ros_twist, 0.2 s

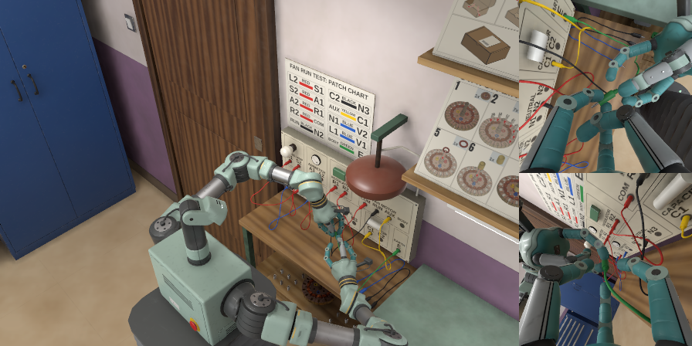R 528 -98 193, 60 78 14, 9 11 -99, 40, tips 0 -28 146, 25 14 147, -24 14 146. L 547 -69 208, 21 -32 -92, -68 -73 10, 19, tips 0 -28 101, 12 -5 146, -11 -5 145. Base. Camera -454 -900 1551, 49 60 -63, 74 -67 -7

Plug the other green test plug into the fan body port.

right_twist: {linear: {x: 0.018, y: 0.022, z: 0.003}, angular: {x: 0.03, y: -0.02, z: 0.00}}
right_gripper: {position: 0.030}
right_thumb: {thumb_x: 0.000, thumb_y: 0.013, thumb_z: 0.000}
right_index: {index_x: -0.013, index_y: -0.008, index_z: 0.000}
right_middle: {middle_x: 0.010, middle_y: -0.005, middle_z: 0.000}
left_twist: {linear: {x: 0.000, y: 0.000, z: 0.000}, angular: {x: 0.00, y: 0.00, z: 0.00}}
left_gripper: {position: 0.004}
left_thumb: {thumb_x: 0.000, thumb_y: 0.000, thumb_z: 0.000}
left_index: {index_x: 0.000, index_y: 0.000, index_z: 0.000}
left_middle: {middle_x: 0.000, middle_y: 0.000, middle_z: 0.000}
cmd_vel: {linear: {x: 0.000, y: 0.000}, angular: {z: 0.00}}
